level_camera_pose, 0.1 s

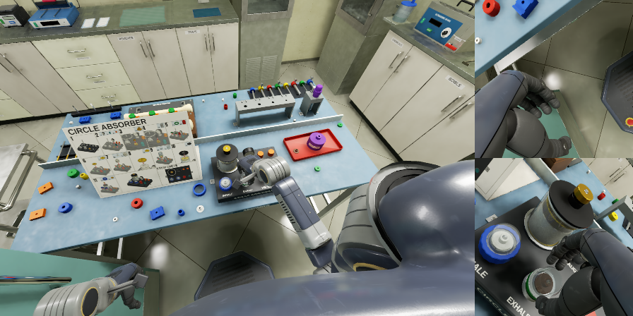R 35 647 343, 0 100 0, -46 0 89, 44, tips 15 17 125, 24 76 126, 6 76 125, -10 40 66, -22 40 60. L -279 645 -30, 15 88 -44, 28 -47 -84, 40, tips 15 -19 124, 21 -74 125, 4 -74 126, -12 -75 122, -27 -77 109. Base. Head -18 56. Camera 739, 0 83 55, 100 0 0
R509662336500600500454500589044t500500500i500500500m500500500r500500500l500500500 L430661242515588456528453416040t500500500i500500500m500500500r500500500l500500500 B500500500 E500500

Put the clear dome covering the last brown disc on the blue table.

R509662336500600500454500589033t500505500i500494500m500495500 Lt500501500i500501500
